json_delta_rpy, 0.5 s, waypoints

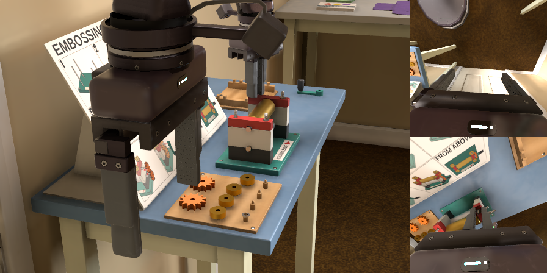R 554 -274 106, 0 0 -100, -38 -93 0, 13. L 433 420 243, 0 0 -100, 0 100 0, 110. Base. Camera 239 812 484, 34 -86 -39, -93 -35 -2

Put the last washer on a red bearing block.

{"right": {"position": {"x": 0.0, "y": 1.0, "z": 15.0}, "grip": 0.20}, "left": {"position": {"x": 0.1, "y": 0.2, "z": -0.1}, "rotation": {"roll": 0.0, "pitch": -0.1, "yaw": 0.0}}}
